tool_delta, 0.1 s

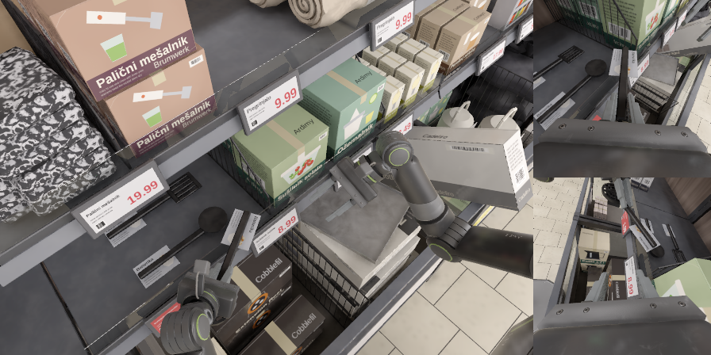R 87 793 473, -73 61 -30, -61 -38 70, 50. L -142 807 325, 17 63 76, 96 8 -28, 17. Camera 2039, -5 81 58, 100 6 0

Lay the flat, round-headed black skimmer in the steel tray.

R500500500 L504536505489501515483
